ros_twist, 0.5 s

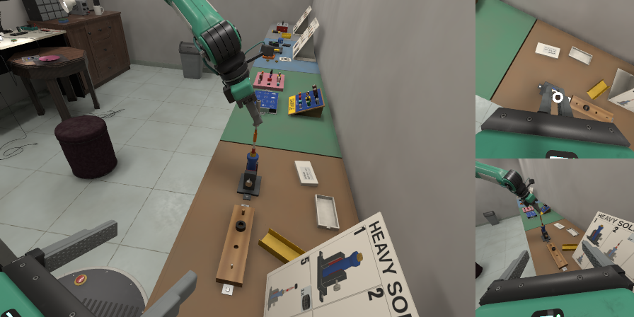R 485 -97 315, 40 87 -30, 91 -41 4, 110. L 585 365 251, 47 11 -88, 22 -98 0, 12. Camera 591 -229 564, -7 79 -61, 99 13 5

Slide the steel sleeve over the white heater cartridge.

right_twist: {linear: {x: -0.001, y: 0.000, z: 0.000}, angular: {x: 0.00, y: 0.00, z: 0.00}}
right_gripper: {position: 0.110}
left_twist: {linear: {x: 0.003, y: 0.001, z: -0.045}, angular: {x: 0.00, y: 0.00, z: 0.00}}
left_gripper: {position: 0.000}
